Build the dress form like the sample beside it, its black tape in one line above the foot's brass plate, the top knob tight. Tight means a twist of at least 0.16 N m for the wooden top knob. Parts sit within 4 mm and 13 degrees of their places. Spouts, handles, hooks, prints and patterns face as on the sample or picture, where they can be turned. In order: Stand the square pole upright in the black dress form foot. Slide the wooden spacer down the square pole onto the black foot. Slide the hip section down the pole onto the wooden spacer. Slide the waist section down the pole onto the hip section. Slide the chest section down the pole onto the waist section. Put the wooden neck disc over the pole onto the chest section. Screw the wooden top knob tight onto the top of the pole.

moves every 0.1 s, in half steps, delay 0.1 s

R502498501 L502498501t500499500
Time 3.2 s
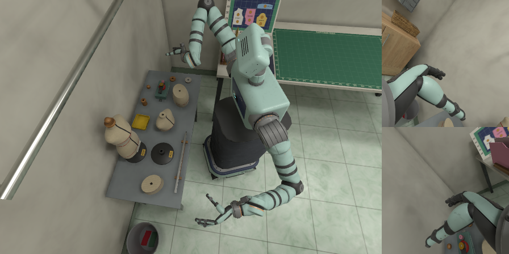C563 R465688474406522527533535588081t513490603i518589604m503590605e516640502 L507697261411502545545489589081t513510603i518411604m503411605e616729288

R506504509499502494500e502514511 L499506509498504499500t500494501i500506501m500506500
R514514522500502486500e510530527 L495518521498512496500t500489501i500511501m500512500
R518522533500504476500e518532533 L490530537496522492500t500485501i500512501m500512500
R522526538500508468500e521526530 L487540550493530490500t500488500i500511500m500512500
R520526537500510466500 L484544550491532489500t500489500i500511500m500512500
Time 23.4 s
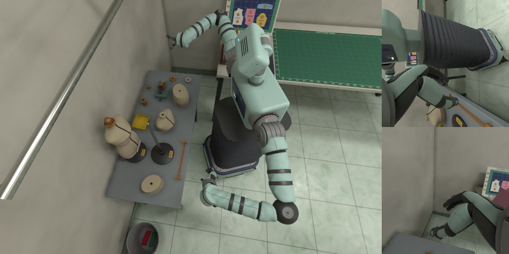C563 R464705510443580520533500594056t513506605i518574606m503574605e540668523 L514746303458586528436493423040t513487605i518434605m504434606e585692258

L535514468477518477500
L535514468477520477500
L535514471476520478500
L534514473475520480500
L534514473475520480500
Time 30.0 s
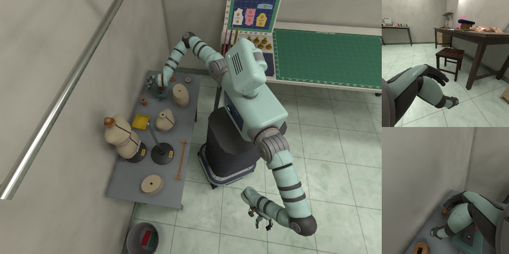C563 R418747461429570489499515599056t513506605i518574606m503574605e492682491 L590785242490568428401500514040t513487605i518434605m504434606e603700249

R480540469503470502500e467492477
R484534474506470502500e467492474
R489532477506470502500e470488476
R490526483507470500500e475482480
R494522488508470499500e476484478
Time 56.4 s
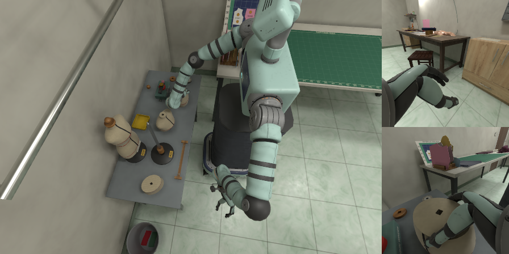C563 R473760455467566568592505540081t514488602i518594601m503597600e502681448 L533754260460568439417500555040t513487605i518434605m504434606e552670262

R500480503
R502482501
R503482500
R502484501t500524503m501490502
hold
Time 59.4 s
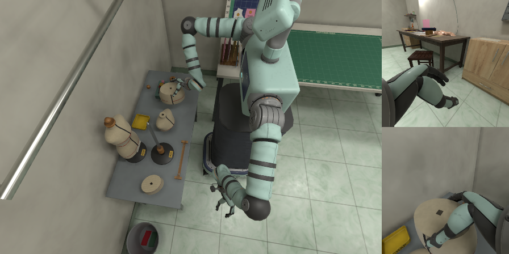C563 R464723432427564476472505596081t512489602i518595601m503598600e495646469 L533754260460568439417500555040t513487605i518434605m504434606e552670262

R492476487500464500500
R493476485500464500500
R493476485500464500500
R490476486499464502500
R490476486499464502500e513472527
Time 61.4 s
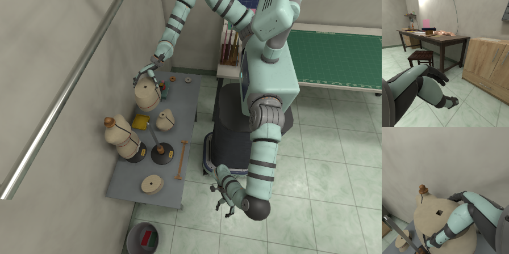C563 R440669392500564423400505505081t513488602i517594601m503597600e506601470 L533754260460568439417500555040t513487605i518434605m504434606e552670262

R471416445499492502500
R475424445499494502500
R481438447
R492462460499500502500t500522503
R501482474
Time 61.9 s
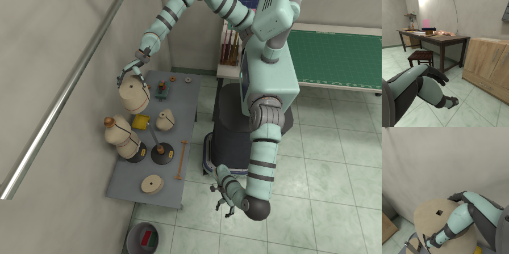C563 R433650376504564423400505499081t513488602i517594601m503597600e507595457 L533754260460568439417500555040t513487605i518434605m504434606e552670262

R505492486
R505494496
R504496501
R503496502
hold
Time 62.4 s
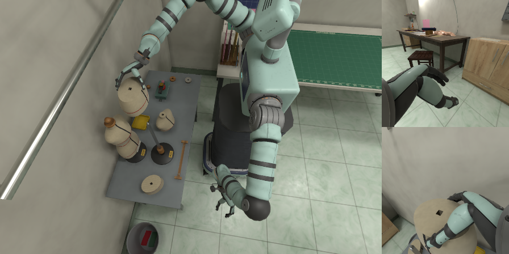C563 R433649373504564423400505499081t512488602i517594601m503597600e507594452 L533754260460568439417500555040t513487605i518434605m504434606e552670262

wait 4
R503494502
hold
hold
hold
R517496480
R533496454
R540494437497500500500
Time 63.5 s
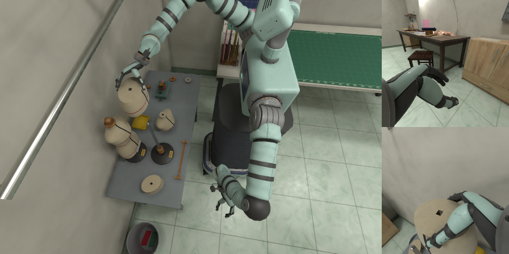C563 R434649371504563423400505499081t512488602i517594601m503597600e508594451 L533754260460568439417500555040t513487605i518434605m504434606e552670262

R544494431
R543496437499500502500
R534496448499500502500
R527496463497500500500
R520496475
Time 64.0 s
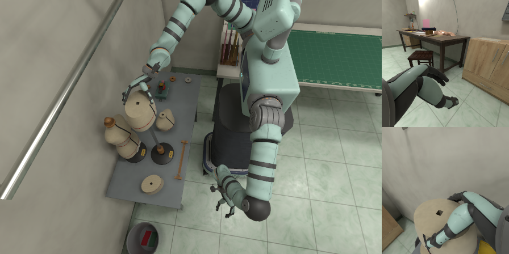C563 R444649353503563422400504499081t512488602i517594601m503597600e513589436 L533754260460568439417500555040t513487605i518434605m504434606e552670262

R511508488
R507518497
R504522501
R503524502
R502524504
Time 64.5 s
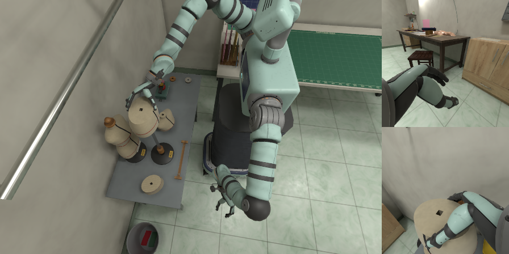C563 R447653349503562422400504499081t512488602i517594601m503597600e513591432 L533754260460568439417500555040t513487605i518434605m504434606e552670262

R502524504
R503526502
R503532502
R503552502t500521503m501488503
R502574504
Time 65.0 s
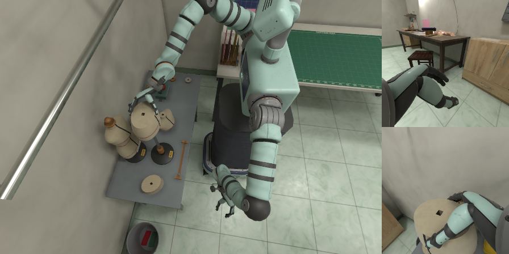C563 R447662349503562422400504499081t512488602i517594601m503597600e509595431 L533754260460568439417500555040t513487605i518434605m504434606e552670262

R502588504
R502598504
R502600504
R503602502
R503600502e472590497
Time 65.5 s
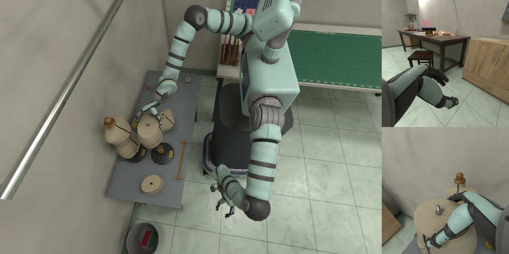C563 R447688349503562422400504499081t512488602i517594601m503597601e501612429 L533754260460568439417500555040t513487605i518434605m504434606e552670262

R503600502e476596503
R502600504e483598503
R502596504
R503590502e497598500
R505582503e502594504
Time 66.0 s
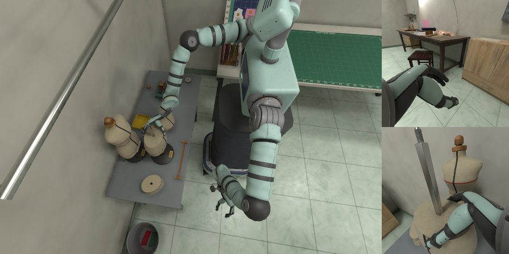C563 R446717349504562422400504499081t512488602i517594602m503597601e495639429 L533754260460568439417500555040t513487605i518434605m504434606e552670261

R502562504e506574502
R502542504e508552499
R503528502e508536496
R502518504e506526495
R502508504e504516498
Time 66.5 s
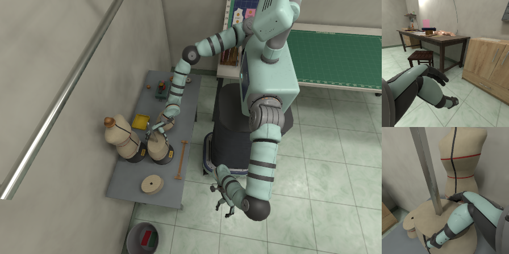C563 R447734349504562422400504499081t512488602i517594602m503597601e497657430 L533754260460568439417500555040t513487605i518434605m504434606e552670262

Re501506498
hold
hold
Lt500501500i500498501m500499500
Lt500511500i500486499m500492499
Lt498527497i500474495m500479497
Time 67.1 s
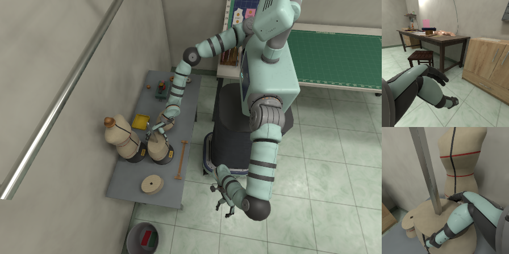C563 R447735350503562422400504499081t513488602i518594602m504597601e497658430 L533754260460568439417500555041t513487605i518434605m504434606e552670262

Lt500536489i500466489m500465491
Lt499530486i500470486m500468489
Lt501519487i500481489
Lt501509492m500488492
hold
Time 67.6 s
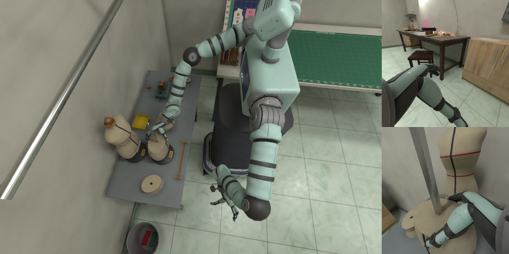C563 R447735350503562422400504499081t513488602i518594602m504597601e497658430 L533754260460568439417500555081t512527593i518393592m504396595e552670262

hold
R503500500t499510502i499490503m500494501 L490498510503492500500t500496504i500506505m500504504
Rt500499500i500500501m500500501 L475498521505482496500t500496504m500504504
Ri500501499m500501499 L457498536508472496500t500496503i500506504m500505504
Rt499498499i500501499m500501499 L443500545510466497500t500497502
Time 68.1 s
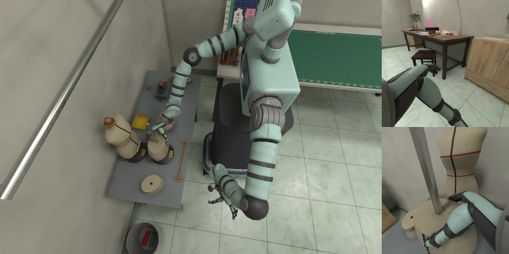C563 R447735350503562422400504499081t514487602i518595601m504598601e497659430 L531754262465570438413500549081t513528592i518394594m504393594e550671262

R503498502t499499499i500503498m500502498 L439500547512466497500m500502502
R504496505t499499499i499505497m500503498 L443498545512466497500i500499500m500501500
R503482520t499492494i499509492m500508494 L450498543511466498500t500498501i500503502m500503501
R503466537t499489492i498510491m500506496 L452498540512466501500t500501500i500500501m500501500
R503456551t499492495i499506494m500503498 L454498536512464501500t500498501i500503501m500501501
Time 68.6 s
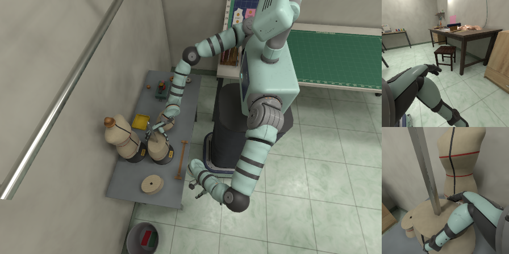C563 R446734351503562422400504499081t513482599i518600599m504602597e496657431 L515755274488577438402499518081t513525595i518397596m504397596e536676269

R500454559500500500500i500501499 L457498536512464501500t499500500i500499499m500499500
R499460573500504500500 L458498534512466501500
R499468588500506500500 L461498531510466503500t500501500
R501478599500508500500 L462498529510466503500
R500486606500512500500 L463498528510466503500
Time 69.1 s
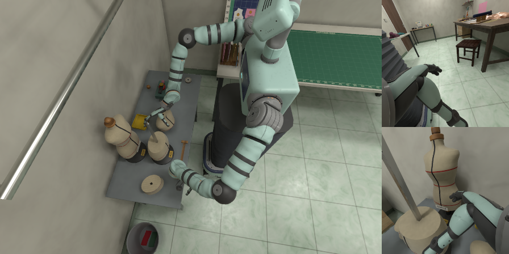C563 R446724370500562422400504502081t513474594i518604594m504605595e492643447 L503756283508584446401498484081t512524595i518397596m504396597e526678275

R501492609499514502500 L466498527511466505500
R503496610499516502500 L466498527510466507500
R504500608500520500500 L469498527510466507500
R508502606500524500500e518500572 L468498524508466506500
R510502606499526502500 L470498525507466507500
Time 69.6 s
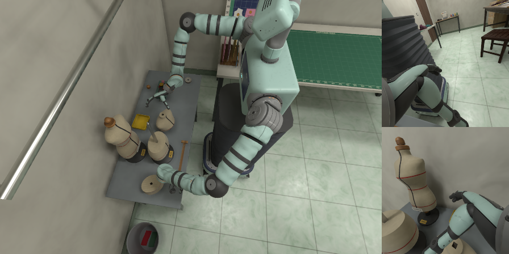C563 R445723399488562422402503518081t513474594i518604595m504605595e494638468 L493756291520589459413498452081t513525595i518397595m504396596e520680281

R510502606499530502500 L471498523509466509500
R515504599500534500500 L471498523509466509500
R518504592500536500500 L472498522506464509500
R518502582499536502500 L473498520506464509500
R519502573500536503500e523516541 L475498521506466509500
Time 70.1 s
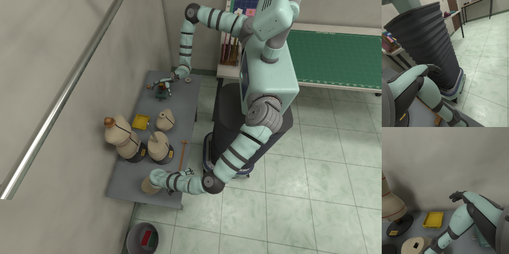C563 R447724428465561429411502546081t513474594i518604595m504605595e501639486 L484757298526593474434497425081t513525595i518397595m504396596e518681284

R521502564502538501500e526526543 L479498519504468508500
R524502556500538500500 L481498516504472508500
R528502554499536502500 L486498512503480507500
R532500555500536503500 L491496509501486506500
R537500556502536501500
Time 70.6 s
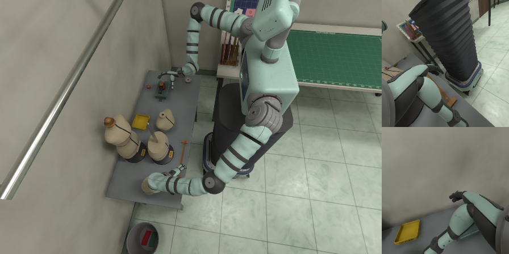C563 R453725446442561446433502574081t513474594i518604595m504605595e507644496 L478757303525596485458497409081t513525595i518397595m504396596e519682284

R540502558500538500500
R544502559500538500500
R547500558500536500500 L502498501
R552500562499536502500
R555502564500538503500
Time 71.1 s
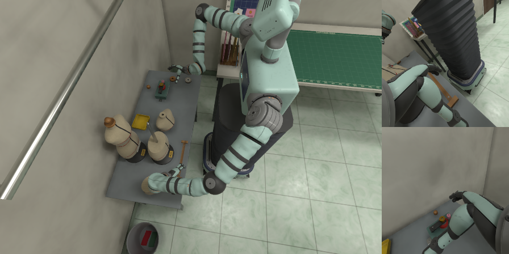C563 R463726463426561471464501593081t513474594i518604595m504605595e514650504 L477757304524596486461496408081t513525595i518397595m504396596e519682283

R561502566502538501500
R564500568502536501500
R569500572500534500500
R574500572500534500500
R576500572500530500500
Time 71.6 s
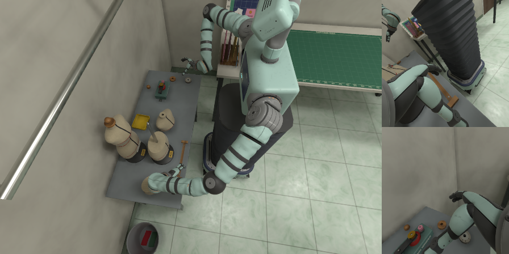C563 R480727483420561498498501600081t513474594i518604595m504605595e526654513 L477757304524596486461496408081t513525595i518397595m504396596e519682283

R576500572502526501500e545490527
R576500572502524501500
R578500570500522500500
R574500565501516498500
R565500556500510500500
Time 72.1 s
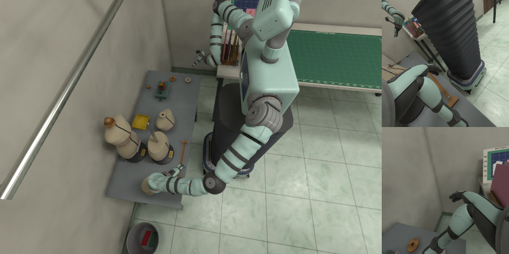C563 R502727504422560518522501597081t513474594i518604595m504605595e540651521 L477757304524596486461496408081t513525595i518397595m504396596e519682283

R550498540
R533498526
R517498514
hold
hold
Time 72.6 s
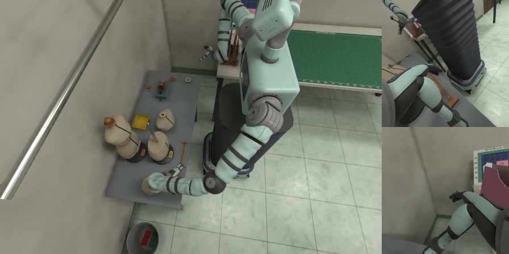C563 R513728514423560521527501596081t513474594i518604595m504605595e549646525 L478757304524596485461496408081t513525595i518397595m504396596e519682284

hold
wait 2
R501498498 L502496501
R500498497
hold
L503498500
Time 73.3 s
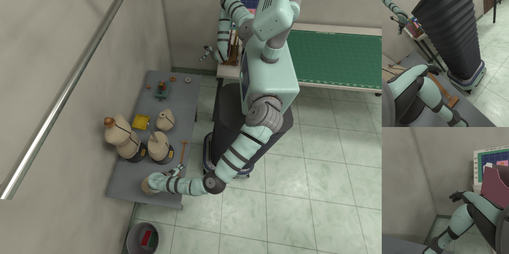C563 R513728514423560521527501596081t513474594i518604595m504605595e549646525 L477757304524596485461496408081t513525595i518397595m504396596e519682284

hold
B501501499
B505508495
B513520487
B522531479
R493492485 B527537474
